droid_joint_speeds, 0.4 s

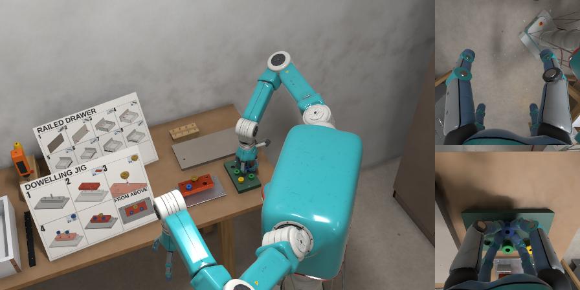R joints 76 73 -92 137 75 -69 -2, 305 -263 41, 0 0 -100, 10 100 0, 18, tips 0 -16 123, 16 0 123, 0 16 123, -16 0 123. L joints 147 100 -118 120 -56 99 -46, 310 371 347, 0 0 -100, 0 -100 0, 126, tips 0 73 123, 73 0 123, 0 -73 123, -73 0 123. Torso joints 432. Base. Camera -104 1069 1560, 26 -66 -70, -94 -32 -5

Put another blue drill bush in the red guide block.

[0.18, 0.08, 0.14, 0.06, 0.30, -0.11, 0.05, 0.97, 0.000, 0.000, 0.000, 0.000, 0.000, 0.000, 0.000, 0.000, 0.000, 0.000, 0.000, 0.000, 0.00, 0.00, 0.00, 0.00, 0.00, 0.00, 0.00, 0.00, 0.000, 0.000, 0.000, 0.000, 0.000, 0.000, 0.000, 0.000, 0.000, 0.000, 0.000, 0.000, 0.000, 0.000, 0.000, 0.000]
